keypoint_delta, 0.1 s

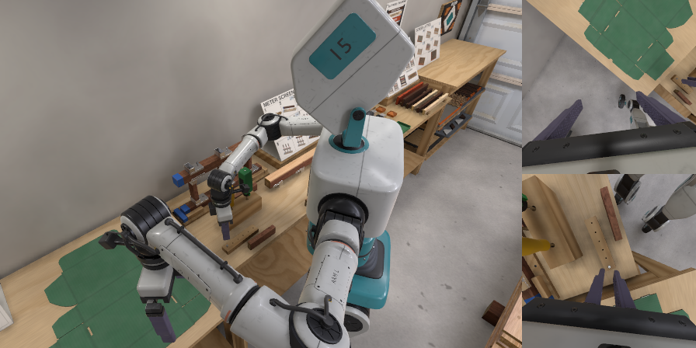R -135 920 757, 0 100 0, 25 0 -97, 21. L -184 637 339, 0 100 0, -2 0 100, 128. Base. Camera 1020, 0 64 77, 100 1 0

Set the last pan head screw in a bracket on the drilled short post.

R500527500 L500500500 B500500500
